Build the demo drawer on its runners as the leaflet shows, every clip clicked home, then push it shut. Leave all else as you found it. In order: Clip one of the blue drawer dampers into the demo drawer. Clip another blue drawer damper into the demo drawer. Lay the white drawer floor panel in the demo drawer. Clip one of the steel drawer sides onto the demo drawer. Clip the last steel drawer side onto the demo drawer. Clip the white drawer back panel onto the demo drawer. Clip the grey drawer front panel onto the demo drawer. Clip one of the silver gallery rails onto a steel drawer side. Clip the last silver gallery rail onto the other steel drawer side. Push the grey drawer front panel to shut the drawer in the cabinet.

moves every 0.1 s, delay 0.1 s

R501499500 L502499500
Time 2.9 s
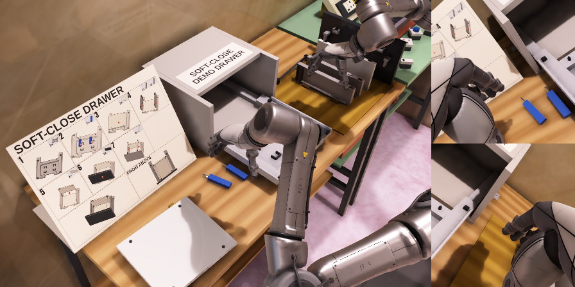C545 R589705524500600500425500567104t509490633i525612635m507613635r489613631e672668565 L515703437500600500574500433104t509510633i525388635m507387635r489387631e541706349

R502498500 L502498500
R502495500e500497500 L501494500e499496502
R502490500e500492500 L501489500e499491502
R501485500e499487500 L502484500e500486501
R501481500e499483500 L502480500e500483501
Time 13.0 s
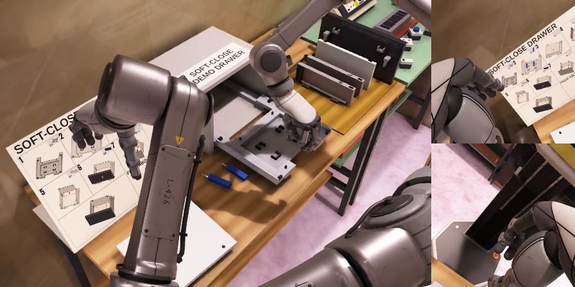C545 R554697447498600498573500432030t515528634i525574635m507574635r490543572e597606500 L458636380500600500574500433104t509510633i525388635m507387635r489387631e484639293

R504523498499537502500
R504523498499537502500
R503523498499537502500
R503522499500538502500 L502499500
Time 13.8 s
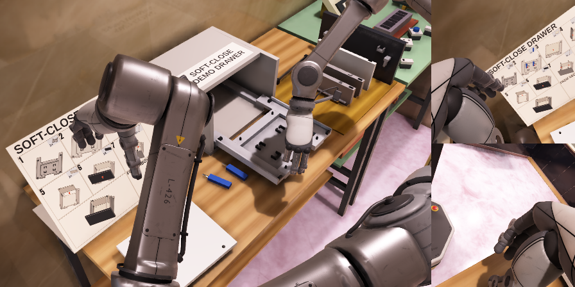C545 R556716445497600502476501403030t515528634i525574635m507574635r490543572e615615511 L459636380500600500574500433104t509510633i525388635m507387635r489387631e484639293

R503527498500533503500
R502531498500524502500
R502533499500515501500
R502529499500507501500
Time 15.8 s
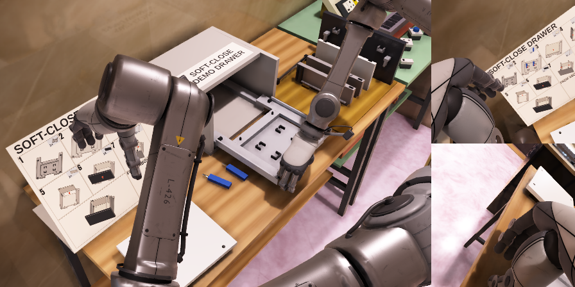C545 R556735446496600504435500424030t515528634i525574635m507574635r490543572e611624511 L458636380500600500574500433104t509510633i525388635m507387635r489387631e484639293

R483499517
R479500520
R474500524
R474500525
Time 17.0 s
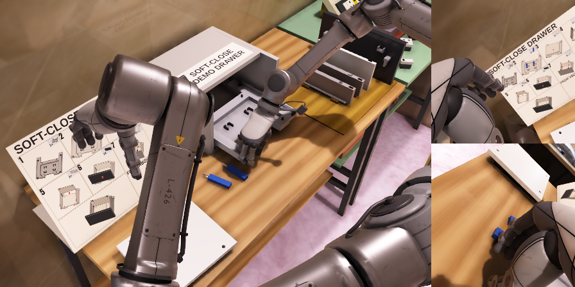C545 R529735470496600503436500423030t515528634i525574635m507573635r490543572e612635511 L458636380500600500574500433104t509510633i525388635m507387635r489387631e484639293

R490499494m499500501
R489499485m499502501
R487498482
R487498482m500503500
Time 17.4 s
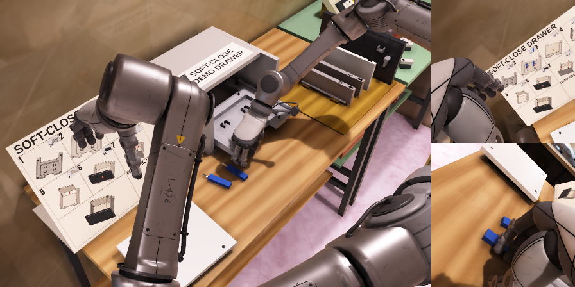C545 R524735468496600504436500423029t515528634i525574635m506573636r490543572e608636509 L459636380500600500574500433104t509510633i525388635m507387635r489387631e484639293

R488498482m501501500
R490499485
R492498488
R497499493
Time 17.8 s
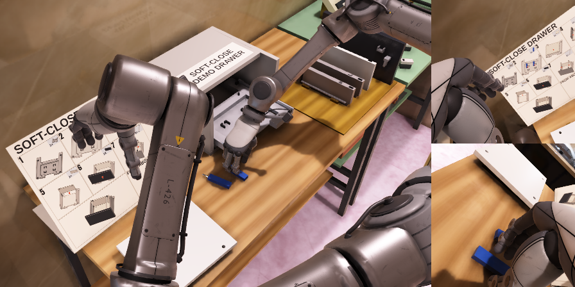C545 R518735461496600504435500424030t515528634i525574635m507574636r490543572e601635505 L458636380500600500574500433104t509510633i525388635m507387635r489387631e484639293

R500499497
hold
hold
R501504500
R500509500t500501500i500498500m500498500
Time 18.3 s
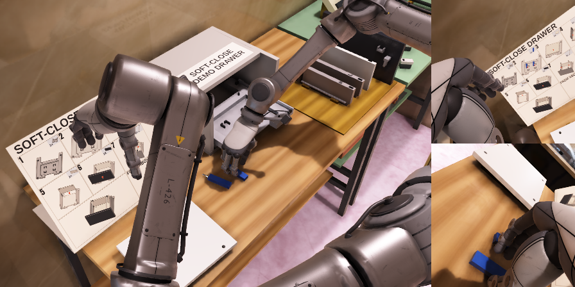C545 R517735460496600504435500424030t515528634i525574635m507574636r490543572e599636504 L458636380500600500574500433104t509510633i525388635m507387635r489387631e484639293

R499512500t501505500i500495500m500494500
R500511501i500495500
R501507500t501504500i500495500m500494500
R502502500t501503500i500495500m500494500
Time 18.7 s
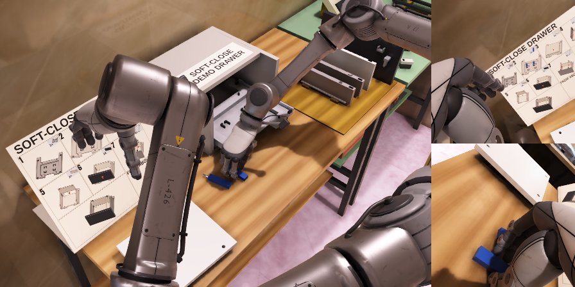C545 R517740460496600504436500424021t516532634i525569636m507569636r490543572e599639504 L458636380500600500574500433104t509510633i525388635m507387635r489387631e484639293

Rt501503500i500495500m500494500
Rt500501500i500494500m500494499
Rt500503499i500498499m500497498
Rt501511497i499496498m500495497r500500498
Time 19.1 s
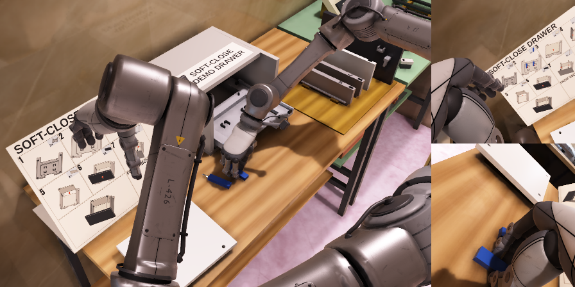C545 R517740460496600504436500424015t515532635i526564636m507563636r490543572e599640504 L458636380500600500574500433104t509510633i525388635m507387635r489387631e484639293

Rt502520494i499494497m499493496r500500497
Rt502521493i498492497m499491496r500500497
R501498500t502520493i498491497r500500497
R501491500t502519494m500490496r500500497
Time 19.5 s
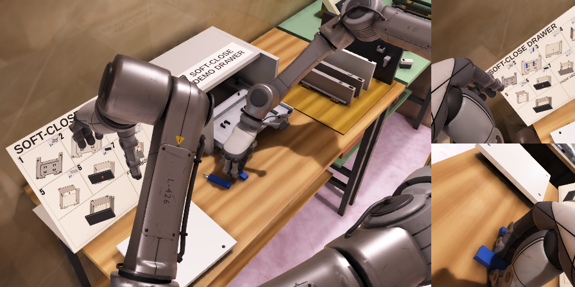C545 R517740460496600504436500424013t516535634i525564635m506564635r490544569e599640504 L458636380500600500574500433104t509510633i525388635m507387635r489387631e484639293

R501483500t502519494i499490497r500500497
R501472500t501519494r500500497
R502463500t501519494r500500497
R502456503t501519494r500501497
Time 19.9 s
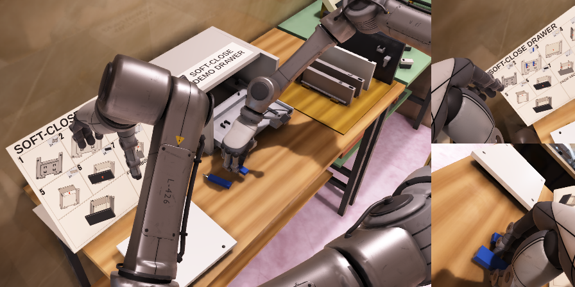C545 R517732460496600504435500424013t516535634i526564635m507564636r490544565e599635504 L458636380500600500574500433104t509510633i525388635m507387635r489387631e484639293

R503456508501501501500t501519494
R506471523503501504500t502519494r499501498
R509490538505501506500t502519494r499501498
R511504548506501507500t502520494r500501499
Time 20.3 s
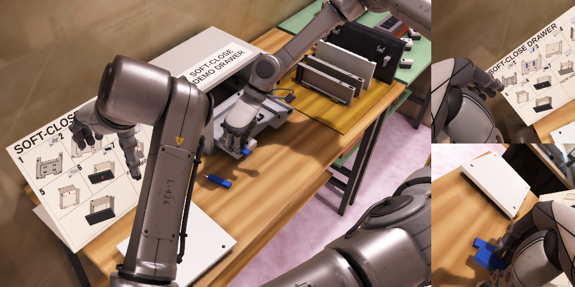C545 R518718466492599507435500424013t516535634i526564635m507564636r489545561e603621507 L458636380500600500574500433104t509510633i525388635m507387635r489387631e484639293

R508508550506502507500t502520494r500502499
R502510542505501505500t502520494
R494510533503501503500t502520493
R490508521t502520493
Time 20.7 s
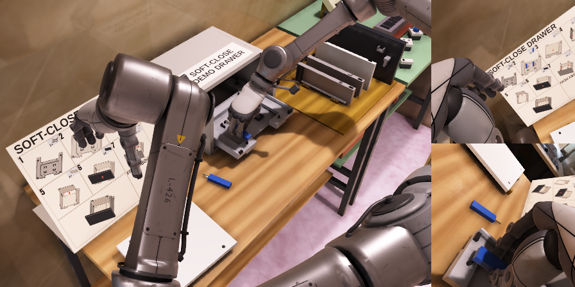C545 R519722485484598514434500425013t516535634i526564635m507564636r489547560e614626512 L459636380500600500574500433104t509510633i525388635m507387635r489387631e484639293

R490507513501500501500t502520493
R495509506t502519493
R499511502t502519493
R502512500t502519493
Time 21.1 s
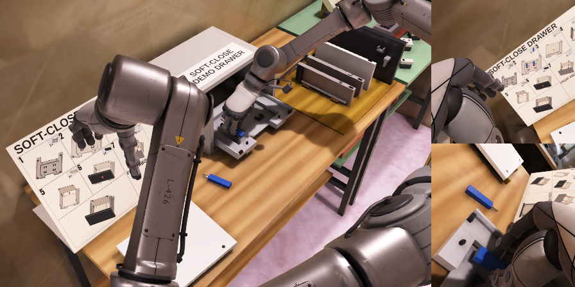C545 R516726490484598515433500425013t516535634i526564635m507564636r489547560e613632511 L458636380500600500574500433104t509510633i525388635m507387635r489387631e484639292

R501511500t502519494
R501507500t502519494
R502502499t502519494
R506499496t502519494
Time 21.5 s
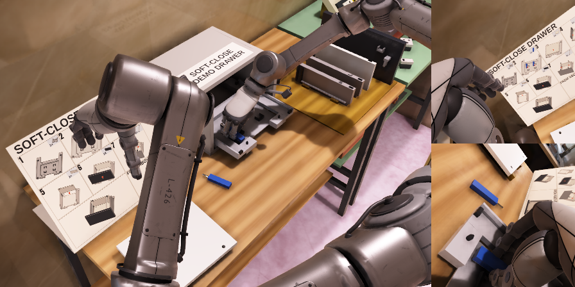C545 R516730490483597515433500425013t516535634i526564635m507564636r489547560e612636511 L458636380500600500574500433104t509510633i525388635m507387635r489387631e484639292

R510498492t502519494i498491497
R515499487t502520494
R520499483t502520493
R524499480t502520493
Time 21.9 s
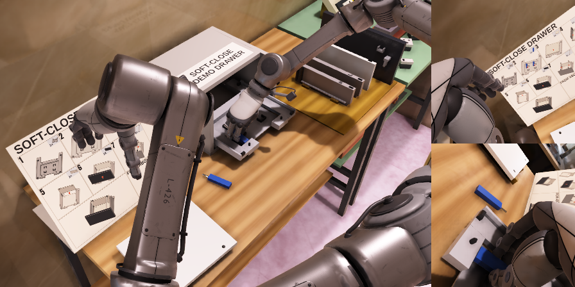C545 R519730487483597516433500426013t516534634i525564635m507563636r489547560e614634512 L458636380500600500574500433104t509510633i525388635m507387635r489387631e484639292

R525499478t502520493
R526499478t502520493
R526500477t502520494
R526499478t502520494
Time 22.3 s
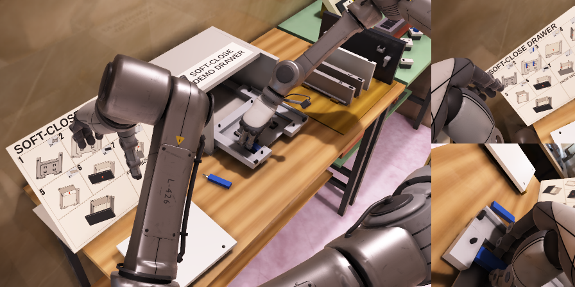C545 R530729477483597516433500426013t516535634i525564635m507564636r489547560e618628513 L458636380500600500574500433104t509510633i525388635m507387635r489387631e484639292

R525499478t502520493
R523499480t502520493
R520499482t502520493
R516499486t501520493
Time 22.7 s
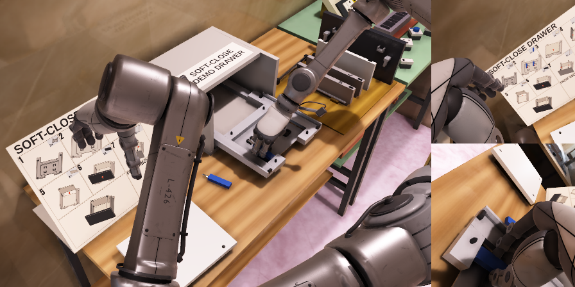C545 R539729469483597516433500426013t516535634i525564635m507564636r489547560e619624514 L458636380500600500574500433104t509510633i525388635m507387635r489387631e484639292

R512498491t501520493
R506493498t501520493
R503488506t501520493
R505489517498500498500t501519493
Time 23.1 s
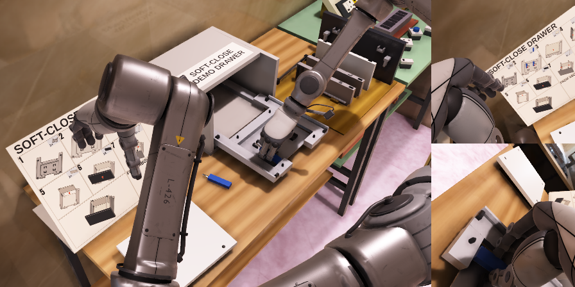C545 R541728467483597515433500425013t516535634i525564635m507564636r489547560e619622513 L458636380500600500574500433104t509510633i525388635m507387635r489387631e484639293

R511494526497500497500t501519493i499491497
R516499532496500496500t501519493
R518501533496500496500t501520494
R517501532496500496500t501520494
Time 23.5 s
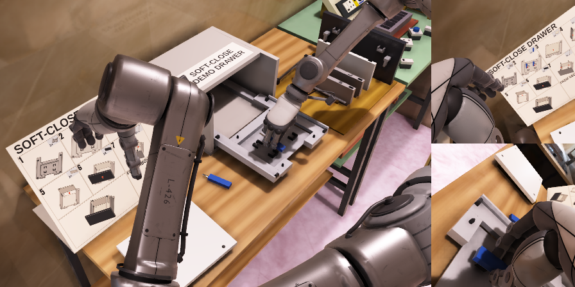C545 R546726478488599511433500425013t516535634i526564635m507564636r489547560e629623516 L459636380500600500574500433104t509510633i525388635m507387635r489387631e484639293

R517501532497500496500t501520494
R517501531497500496500t501520493
R516502530497501496500t501520493
R513504524497501497500t501520493
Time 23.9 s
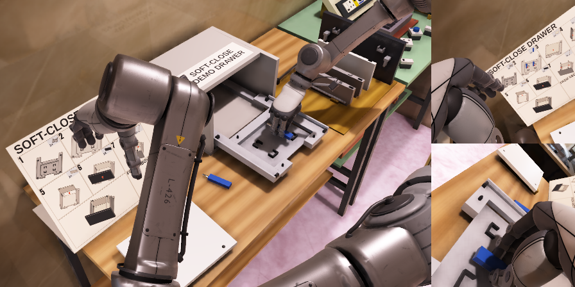C545 R553727490493600506434500425013t516535634i526564635m507564636r489547560e639626518 L459636380500600500574500433104t509510633i525388635m507387635r489387631e484639293

R509505517498500498500t501520493
R505504508t501520493
Rt501520493
Rt501520493
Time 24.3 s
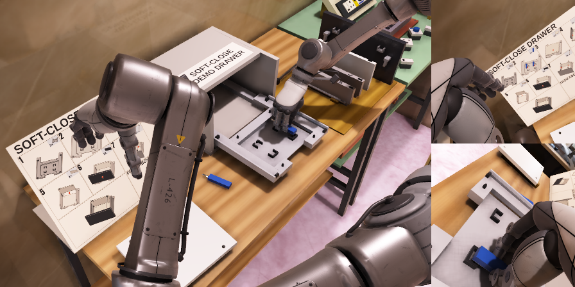C545 R556729497496600503433500426013t516535634i526564635m507564636r489547560e642629518 L459636380500600500574500433104t509510633i525388635m507387635r489387631e484639293

Rt501520493
Rt501520493
Rt501520493
R501501499500500501500t501520493
R501502498499500503500t501520493
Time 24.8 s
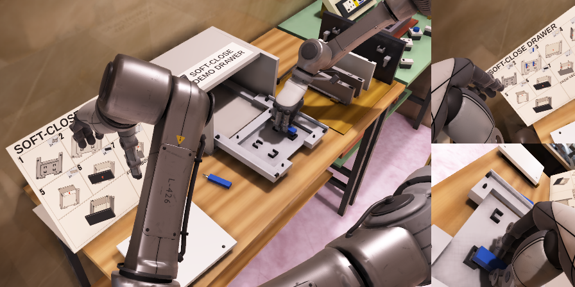C545 R555729497496600504433500426013t516535634i526564635m507564636r489547560e642629518 L459636380500600500574500433104t509510633i525388635m507387635r489387631e484639293

R502503498498500504500t501520493
R502504499t501520493
R502505500t501520493
R501505500t501520493
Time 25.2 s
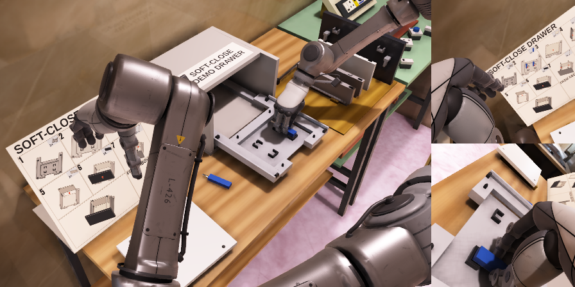C545 R555730496492600502433496426013t516535634i526564635m507564636r489547560e645632518 L459636380500600500574500433104t509510633i525388635m507387635r489387631e484639293

R501505500t501519493
R501506500t501519493
R501505500t501519493
R502507500t501519493
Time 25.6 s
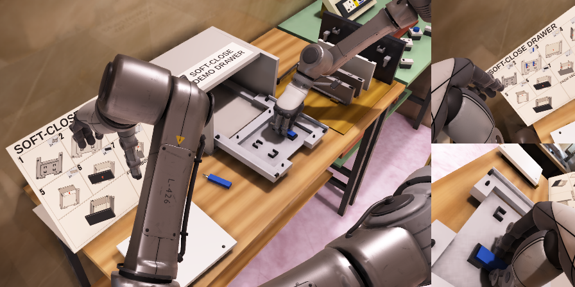C545 R555732496492600502433496426013t516535634i526564635m507564636r489547560e644634518 L459636380500600500574500433104t509510633i525388635m507387635r489387631e484639293

R502507500t501519494
R501500500500500500500t501519494
Rt501519493i499492497m499491496
Rt501520493
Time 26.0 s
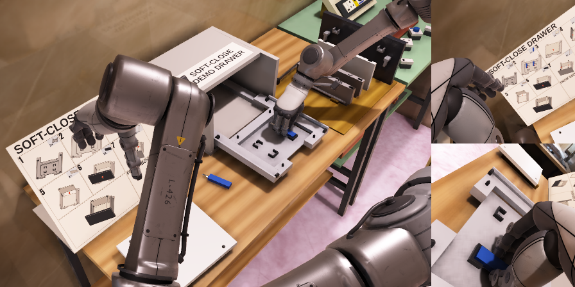C545 R555732496492600502433496426013t516535634i526564635m507563635r489547560e644634518 L459636380500600500574500433104t509510633i525388635m507387635r489387631e484639293

Rt501520493
Rt501519494
Rt501519494
Rt501518495i498492498m499491497
R502500501t500508498i499497499m500496499
